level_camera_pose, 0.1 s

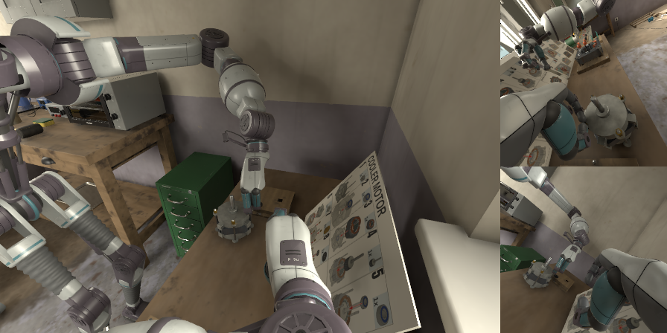R 46 365 295, 7 82 56, 10 -57 82, 19, tips 24 31 133, 25 86 135, 8 54 93. L -14 458 531, 0 100 0, 2 0 100, 0, tips 25 -46 134, 29 -70 136, 9 -55 80. Base. Camera 535, -2 51 86, 100 4 0
R511591324507582556510443582019t500500500i500500500m500500500 L496614383500600500502500600000t500500500i500500500m500500500 B500500500

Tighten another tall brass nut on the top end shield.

R512591324t500499500m500501500 L496615382499600501515500599000t503481489i501518489m500500501
